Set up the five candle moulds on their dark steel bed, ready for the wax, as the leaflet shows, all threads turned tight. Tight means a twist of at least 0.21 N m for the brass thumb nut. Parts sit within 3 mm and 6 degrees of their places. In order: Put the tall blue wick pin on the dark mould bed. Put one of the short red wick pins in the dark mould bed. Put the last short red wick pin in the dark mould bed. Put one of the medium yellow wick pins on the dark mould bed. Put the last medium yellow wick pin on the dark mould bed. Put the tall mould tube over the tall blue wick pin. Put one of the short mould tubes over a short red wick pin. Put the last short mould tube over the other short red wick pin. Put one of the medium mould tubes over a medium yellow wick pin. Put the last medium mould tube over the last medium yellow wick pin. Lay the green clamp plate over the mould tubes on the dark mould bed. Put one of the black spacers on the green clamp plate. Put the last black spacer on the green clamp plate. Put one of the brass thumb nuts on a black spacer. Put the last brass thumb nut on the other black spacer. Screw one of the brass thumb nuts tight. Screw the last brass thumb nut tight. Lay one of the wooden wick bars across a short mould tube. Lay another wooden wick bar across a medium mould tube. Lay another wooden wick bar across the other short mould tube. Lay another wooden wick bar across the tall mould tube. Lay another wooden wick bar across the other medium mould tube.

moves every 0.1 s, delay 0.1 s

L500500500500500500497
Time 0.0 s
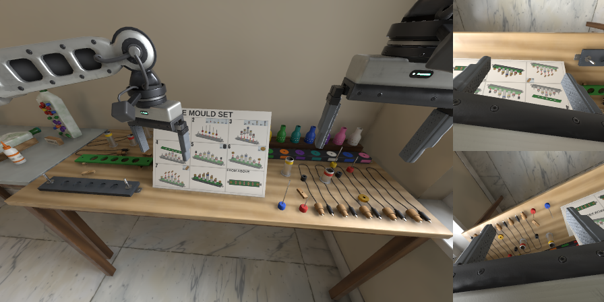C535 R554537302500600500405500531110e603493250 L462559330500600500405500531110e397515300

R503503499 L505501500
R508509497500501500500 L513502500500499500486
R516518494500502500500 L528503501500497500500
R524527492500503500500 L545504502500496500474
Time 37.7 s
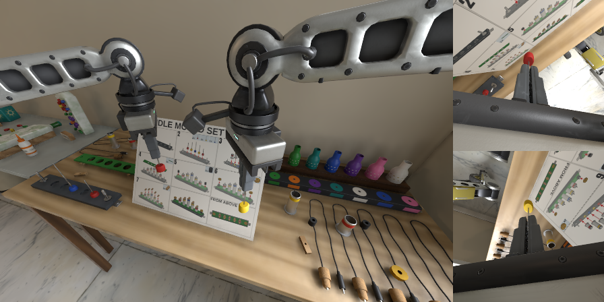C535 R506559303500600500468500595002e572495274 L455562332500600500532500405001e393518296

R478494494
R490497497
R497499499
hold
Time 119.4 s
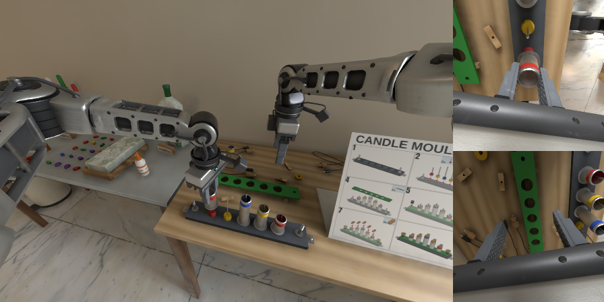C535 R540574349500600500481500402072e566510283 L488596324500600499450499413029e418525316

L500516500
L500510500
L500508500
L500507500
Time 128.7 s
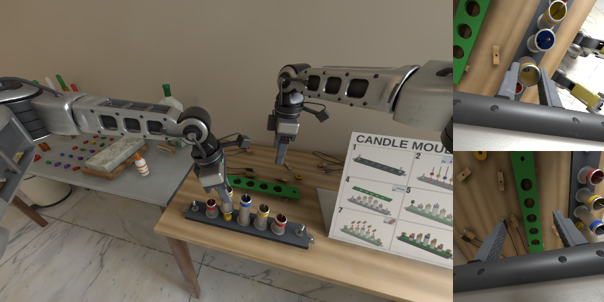C535 R540574349500600500481500402072e570515283 L501589321530595500500500400029e414525314

L500503500
hold
hold
L500506500
L501512500
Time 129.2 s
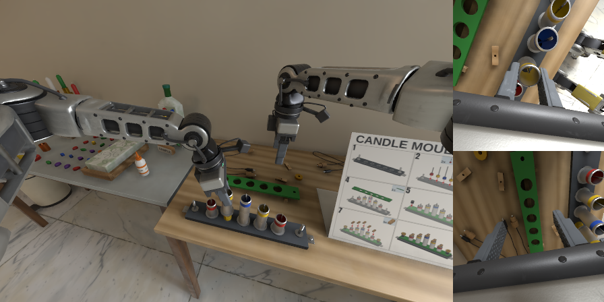C535 R540574349500600500481500402072e570515283 L501591321530595500500500400029e414525314

L500513500
L500510500
L500508500
L500508500
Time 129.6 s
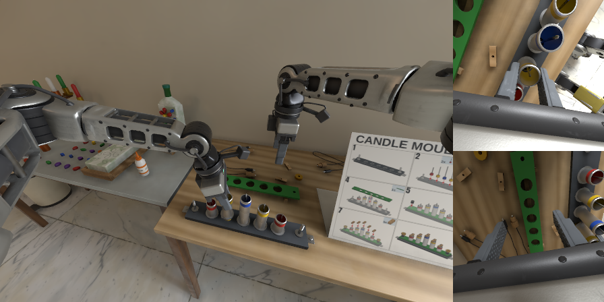C535 R540574349500600500481500402072e570515283 L501596321530596500500500400029e415528315

L500508500
L500507500
hold
L500501500
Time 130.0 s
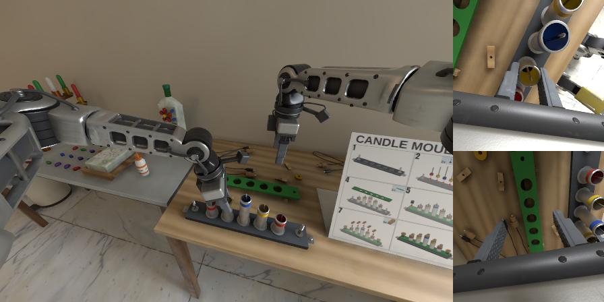C535 R540574349500600500481500402072e570515283 L501599321530596500500500400029e415529315

hold
hold
L500501500500500500512
hold
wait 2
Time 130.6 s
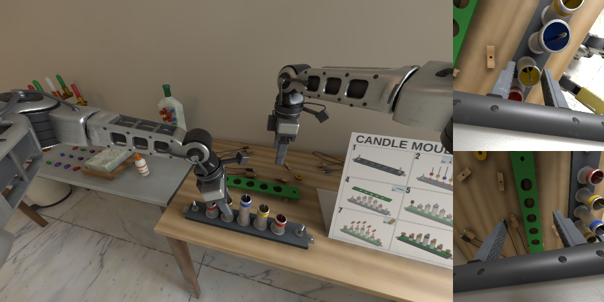C535 R540574349500600500481500402072e570515283 L501600321530595500500500400041e415529315

L500495500
R501502500 L500486500
R502504500500501500500 L500473501500499500500
R503506499 L499459502500497501500
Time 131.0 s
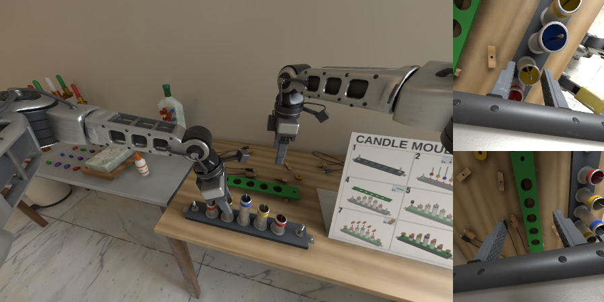C535 R540575349500600500481500402072e570515283 L501597321530595500500500400041e415528315

R503508499 L497459507499488502504
R504510499500501500500 L495474515499474503500e500481497
R505513499 L493490521499464503504
R506515499500502500500 L492499522498462504500
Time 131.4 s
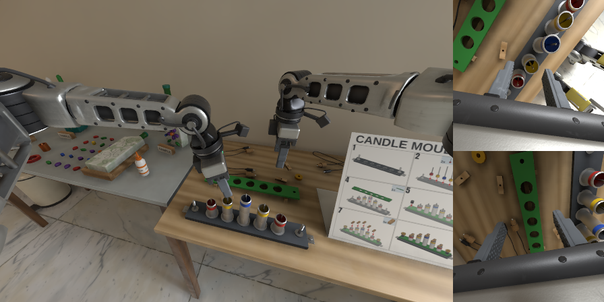C535 R542578349500600500480500402072e571517283 L500581325527596505521500402045e414520313

R506516498 L491502522498461504503
R507518498500502500500 L491503521498461503500
R507518498 L491503521497461503503e509493503
R507518498500502500500 L491503520496461502500
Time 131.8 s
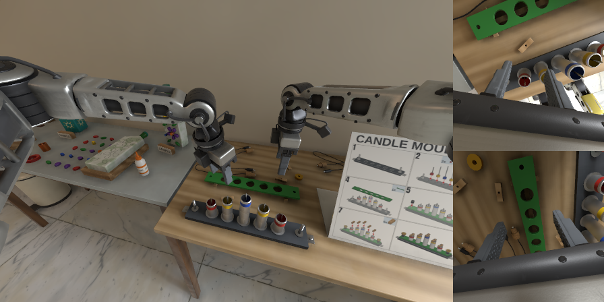C535 R544585348500600500477500403072e574519283 L496581334515598515572500431051e417518314

R507518498 L491503520496462502504
R506517499501501500500 L491504519496462501500
R504517499500501500500 L492503519496461501503
R503516499500501500500 L492503519496461500500
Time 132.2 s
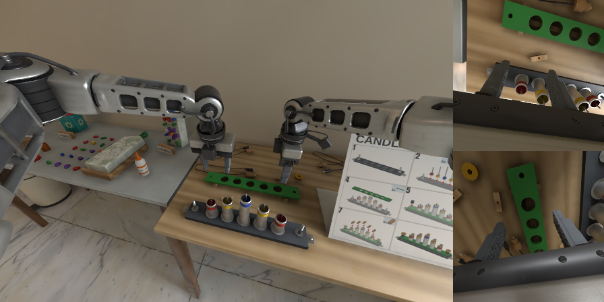C535 R547593347500600500475500403072e577523283 L492583343503599515598500483058e422517316

R502515500 L492503519496462499503
R501514500 L492503518496462499500e509499503
R500511500 L493504518497461499503
R500509500 L494506519497461498500
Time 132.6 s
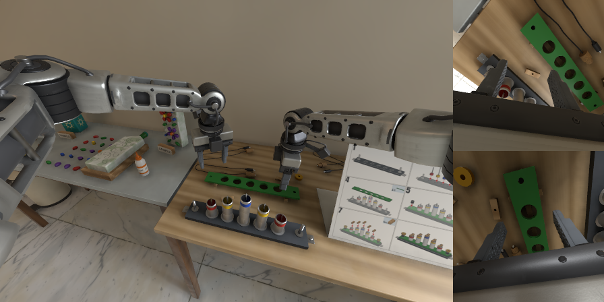C535 R548600347500600500474500403072e577526283 L489584351496600508591500541064e426518318

R500507500 L493510519497462497503
R500504500 L493515519498462497500
R500502500 L495522517498466497500
L496531513499473497500
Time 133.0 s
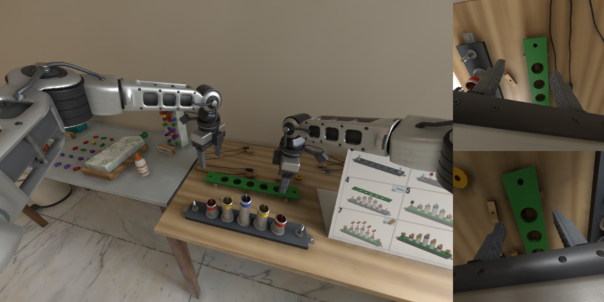C535 R548603347500600500474500403072e577528284 L486589360498600501552500585070e429521319

L498533509500482498500
L499527504500492499500
L500517501500498500503
L500507500
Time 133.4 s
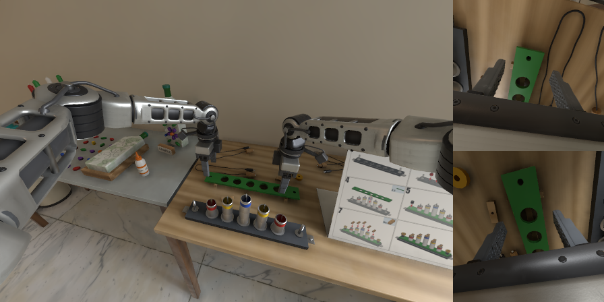C535 R548604347500600500474500403072e577528284 L485602364500600500526500597070e430528320

hold
hold
hold
hold
R501506500 L500506500
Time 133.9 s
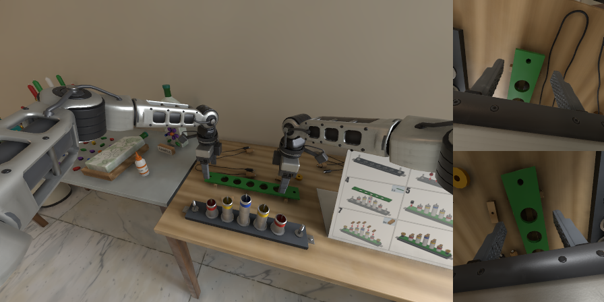C535 R548603347500600500474500403072e577528284 L485604364500600500526500597073e431529321

R501512500 L501512499
R501518500 L501518499
R500520500 L500520499
R500516501 L500517500
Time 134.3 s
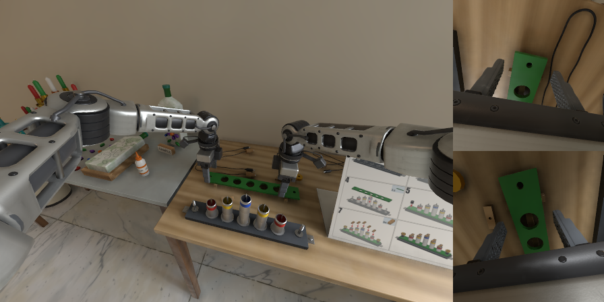C535 R549609347500600500474500403072e577531284 L485610364500600500526500597073e432531321

R500510500 L500511500
R500505500 L500505500
hold
hold
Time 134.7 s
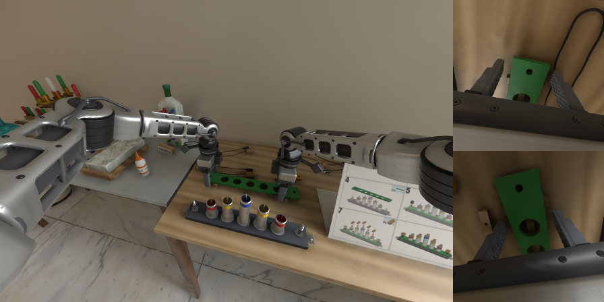C535 R549613347500600500474500403072e576534284 L485614364500600500526500597073e432534321

R500500500500500500460 L500500500500500500460
R500500500500500500460 L500500500500500500460
R500500500500500500460 L500500500500500500460
L500500500500500500490
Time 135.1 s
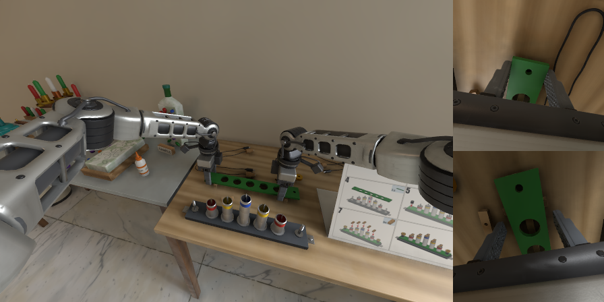C535 R549613347500600500474500403072e575534284 L485614364500600500526500597051e432534321

L500500500500500500490
R500500500500500500460 L500500500500500500490
R500500500500500500490
R500500500500500500490
R500500500500500500490
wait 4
R500492500 L500492500
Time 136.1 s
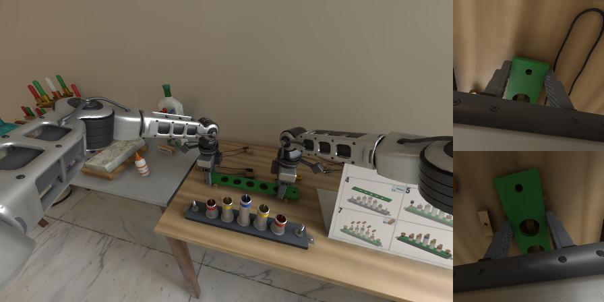C535 R549613347500600500474500403052e575534284 L485614364500600500526500597052e432534321

R500482500 L500482500
R500469500 L500469500e496482498
R500459500e503474497 L500459500e497477498
R500454500 L500454500
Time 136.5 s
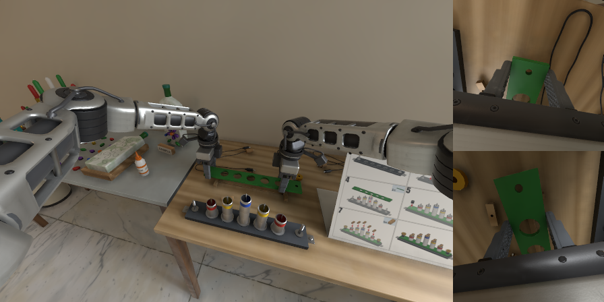C535 R549603347500600500474500403052e577530284 L485604364500600500526500597052e431529321

R500454499 L500454499
R499455495 L499455496
R497457490 L498457490
R493467477 L494467477
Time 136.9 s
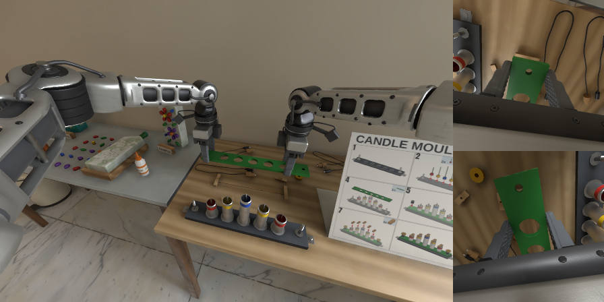C535 R548583346500600500474500403052e578518281 L485583362500600500526500597052e429520319

R490478465 L491478465
R489489459 L489489459
R488497456 L489497456
R488500455 L488501455
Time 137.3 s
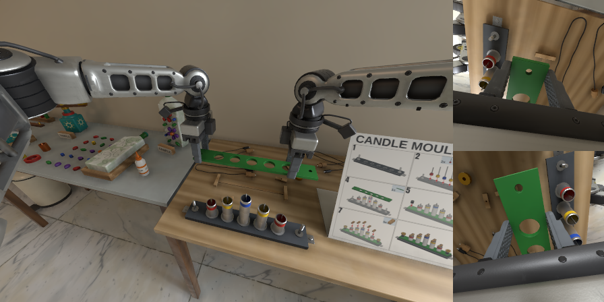C535 R544575330500600501474501403052e586507275 L480575347500600500526500597052e419514314

R488502457 L489502456e476498486
R490509464 L491509464e481501489
R493517474 L494517474e488506494
R496520487 L497520486e494507498
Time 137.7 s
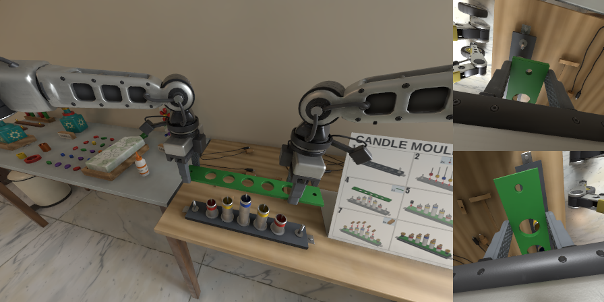C535 R539578313500600501474501403052e592503269 L476578330500600500526500597052e408514308

R498517496 L499518495
R499510500 L500510499
R500503500 L500503500
L501500500
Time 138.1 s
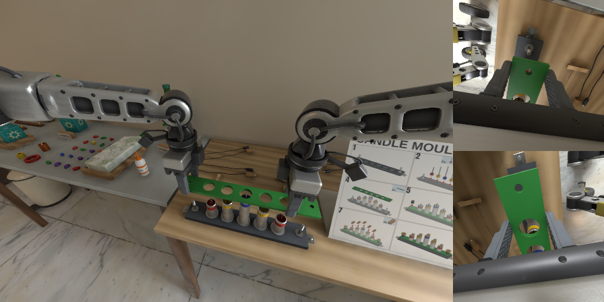C535 R539583311500600500474500403052e592505269 L475584328500600500526500597052e407516308

hold
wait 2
R500504500 L501504500
R500509500 L501509501
R500511500 L501511501
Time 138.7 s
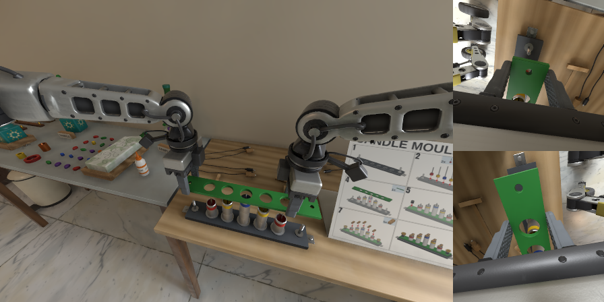C535 R539584311500600500474500403052e592505269 L475584328500600500526500597052e407517308

R500509500 L500509500500500499500
L500505500
R500501500
hold
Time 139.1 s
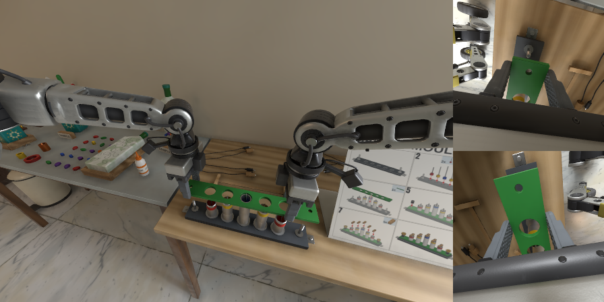C535 R539588311501600500474500403052e592507270 L475588328500600500526500597052e407518309

hold
R500504500 L500504500
R500508500 L500508499
R500511500 L500511500
R500511500500500501500 L500511500
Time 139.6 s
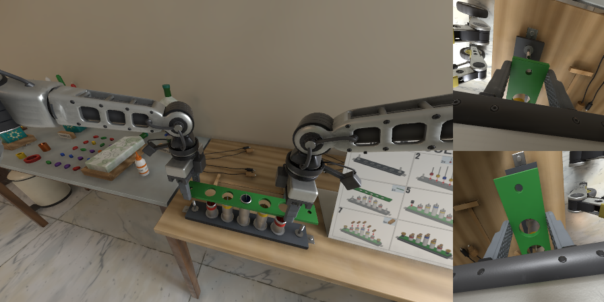C535 R539590311501600500474500403052e592507271 L475590328500600500526500597052e407519309

R500509500 L500509500
R500506500 L500507500
R500503500
hold
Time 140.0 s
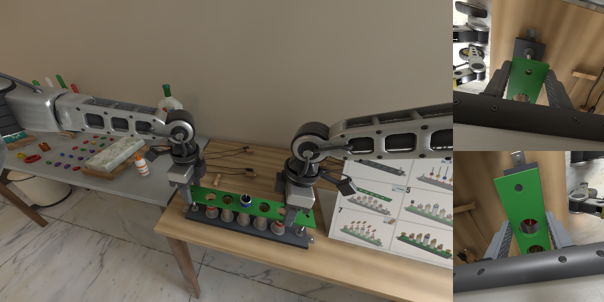C535 R539594311500600500474500403052e592510272 L475594328500600500526500597052e408521310

hold
R500504499 L500504500
R499509499 L500509500
R499511499 L500511500
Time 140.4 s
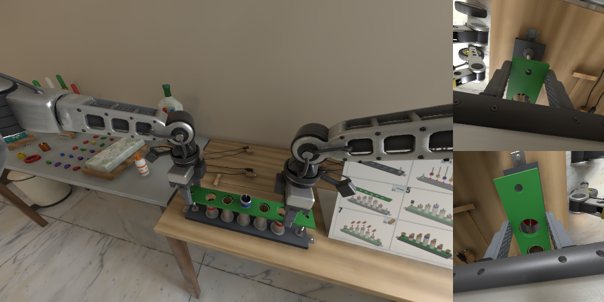C535 R539595311500600500474500403052e592510272 L475595328500600500526500597052e408521310

R500511499 L500511500
R500510500e497502503 L501510500
R500510500 L501510500
R500508500 L500508500
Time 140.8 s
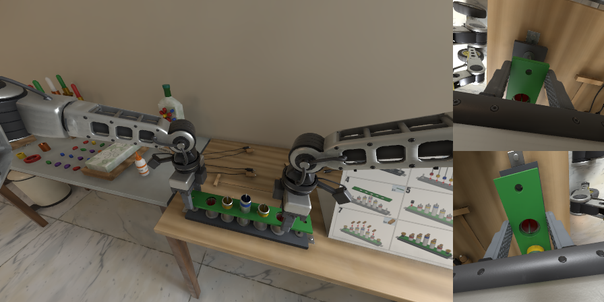C535 R539599311500600500474500403052e591512273 L475600328500600500526500597052e409523311

R500507500 L500507500
hold
R500501500
hold
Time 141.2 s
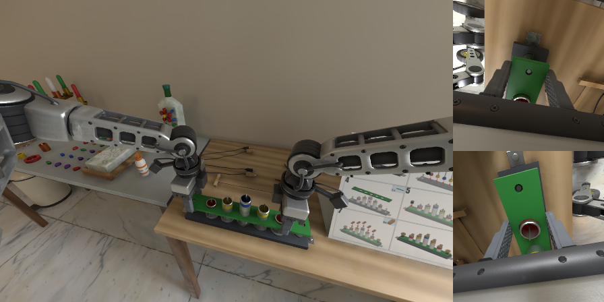C535 R539603311500600500474500403052e591513274 L475603328500600500526500597052e409524311

hold
R500506500 L500506500
R500512500 L500512500
R500517500 L500517500
R500518500 L500518500
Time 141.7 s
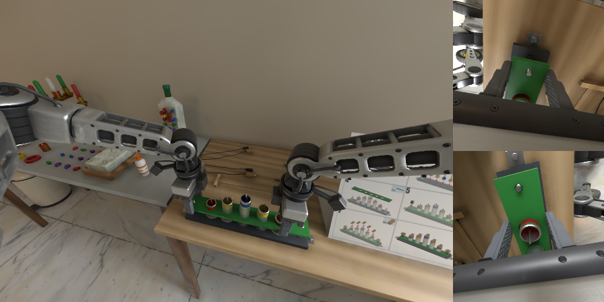C535 R539606311500600500474500403052e590515275 L475606328500600500526500597052e410526312

R500514500 L500514500e503503502
R500509500 L501509500
R500504500 L501504500
hold
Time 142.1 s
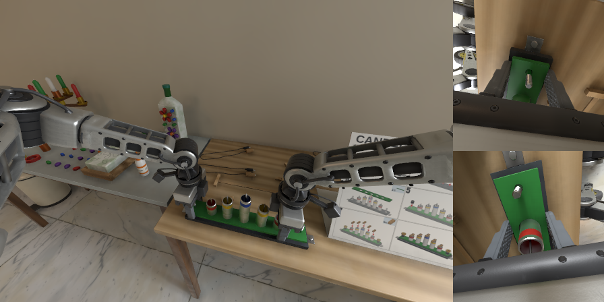C535 R539612311500600500474500403052e590519276 L475612328500600500526500597052e411527313

hold
R500501499500500500512 L500502500500500500512
hold
hold
hold
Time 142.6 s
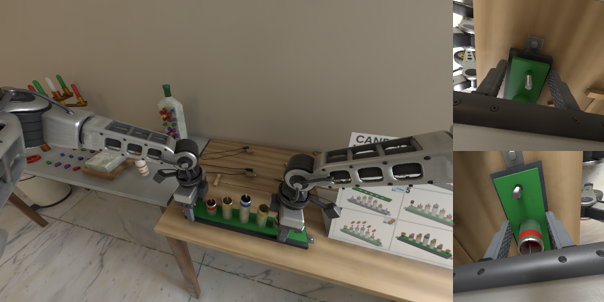C535 R539612311500600500474500403052e590519276 L475613328500600500526500597064e411528313

R500501500
L500499500
R500495500 L500495500
R500487500 L500488500
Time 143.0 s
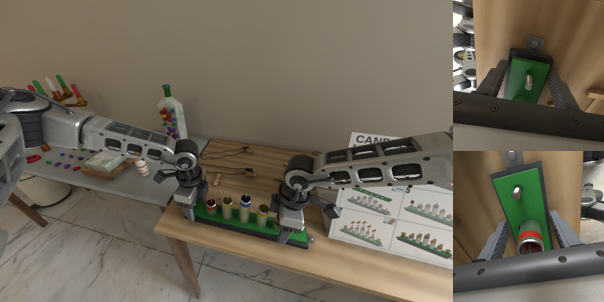C535 R539612311500600500474500403064e590519276 L475613328500600500526500597064e411528313

R500475500 L500475500
R500461500 L499461500
R504452499 L490455505
R512450497499500499500 L475457514
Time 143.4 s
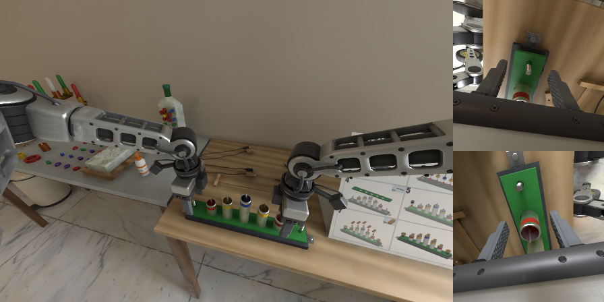C535 R539601311500600500474500403064e591513274 L475602328500600500526500597064e409524311

R527461493499500497500 L462463522
R547480487499500496500 L454469526e473496476
R561492483498501495500 L451471528
R565495483498501494500e531497463 L450471529
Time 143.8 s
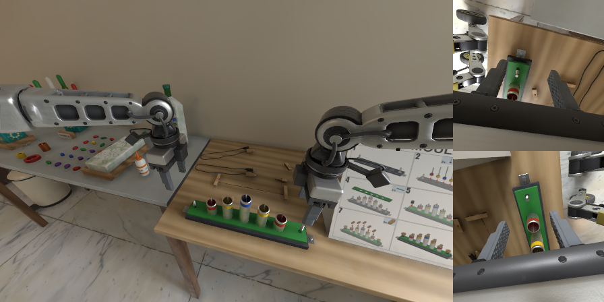C535 R551585307503600500474501403064e600505263 L460585336501600500526500597064e398520302

R564496483498500494500e528499462 L450472529
R564496483498500494500e529508461 L450472528
R565495483498501494500e529516461 L452472527
R565495483498501494500e526522462 L455474526
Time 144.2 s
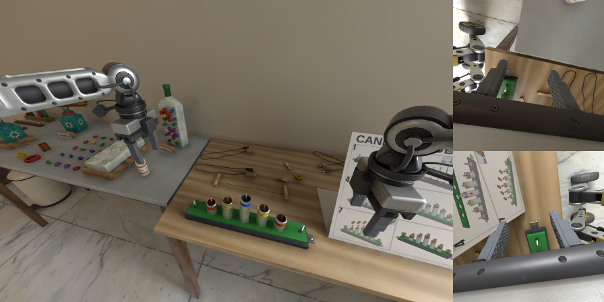C535 R580582300511599497473500404064e614506246 L438572349501600499526500597064e391521295

R565496483498500494500e521521462 L463480522
R565496483499500494500e517522463 L476487515
R565495483499501493500e513519465 L487492508
R565495483498501493500e508514471 L495497503501500501500
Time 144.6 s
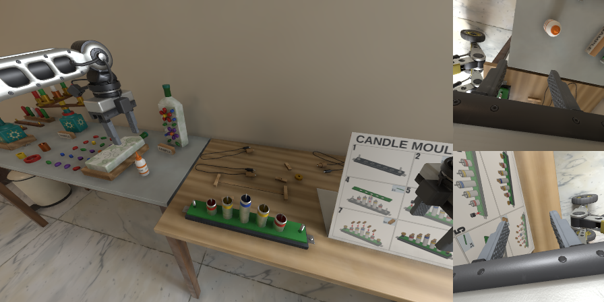C535 R608580292519598495473500404064e623515228 L422563358501600499526501597064e391519294

R565495483498500494497e505510475 L499500501
R565495483498500494500
R566495483498501494500
R566494484499501493500
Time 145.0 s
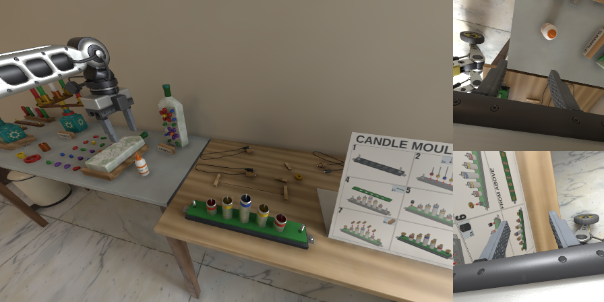C535 R636578283527596492472500404061e626521216 L421562359500600500526500597064e391519294

R565494484499500493500
R565494483498500494500
R563495484498501494500
R559495485499501494500
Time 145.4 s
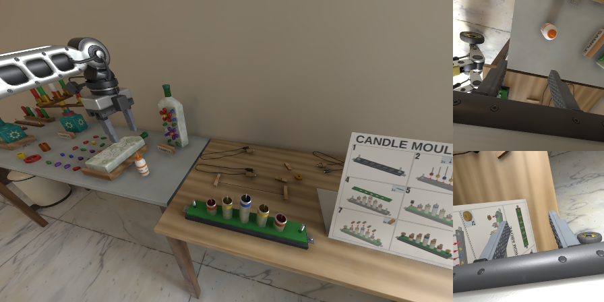C535 R664576276535593489471500404061e627524212 L421562359500600500526500597064e391519294

R549495488499500494500
R533496493
R519497497500500497500
R508498500500500498500
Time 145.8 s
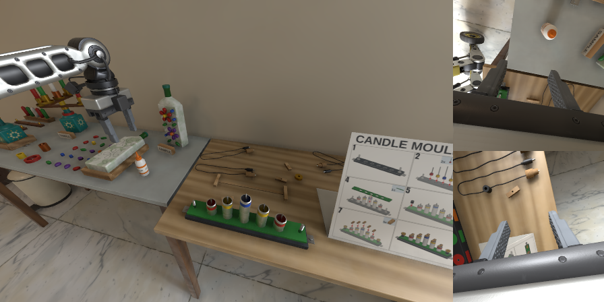C535 R685574270540591487471500404061e627524214 L421562359500600500526500597064e391519294

hold
hold
hold
B496500500
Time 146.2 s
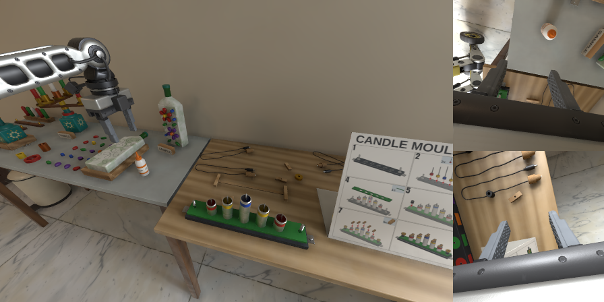C535 R687574269542590487471500404061e627524215 L421562359500600500526500597064e391519294

B484500500
B468500500
R499499497 B455500500
B449500500
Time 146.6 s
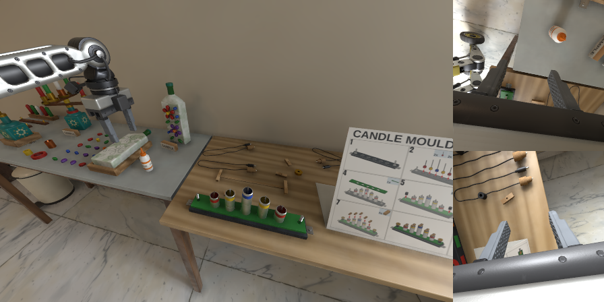C536 R687574269542590487471500404061e627524217 L421562359500600500526500597064e392519297

B451500500
B460500500
B474500500
B490500499
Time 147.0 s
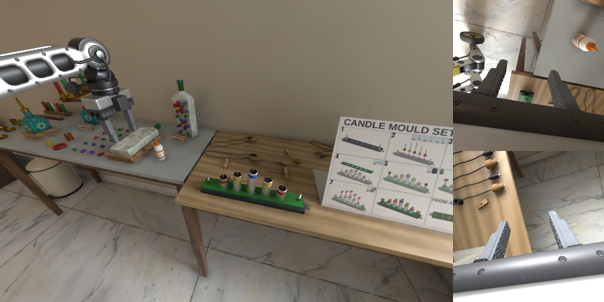C535 R687573269542590488471500404061e627524216 L421562359500600500526500597064e392519296

B500500493
B503500484
B502500473
R501500498 L501499500 B500500462
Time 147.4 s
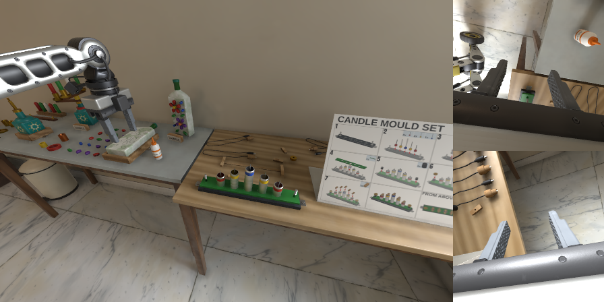C535 R687574269542590487471500404061e627524216 L421562359500600500526500597064e390519293

B499500453
B499500445
R500500499 L501500500 B500500437
B500500431
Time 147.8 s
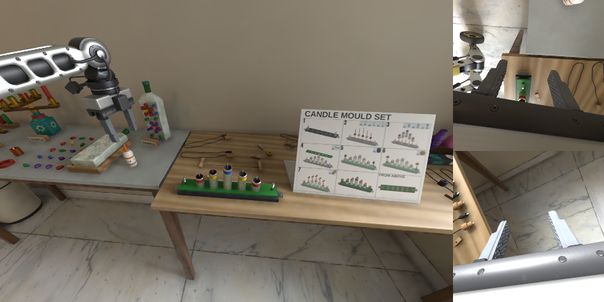C535 R687574269542590487471500404061e627524218 L421562359500600500526500597064e389519292

B500500427
R500500499 B500500425
L500500500 B500500423
B500500423
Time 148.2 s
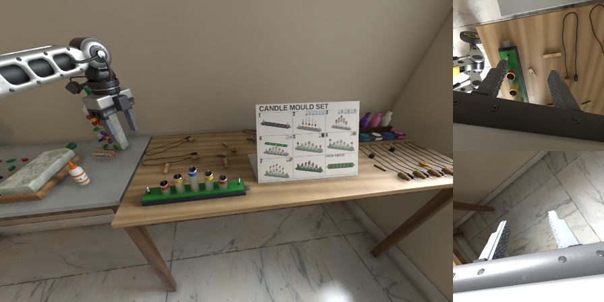C535 R687574269542590487471500404061e627524218 L422562359500600500526500597064e389519292

B500500425
B500500428
B500500433
B500500440
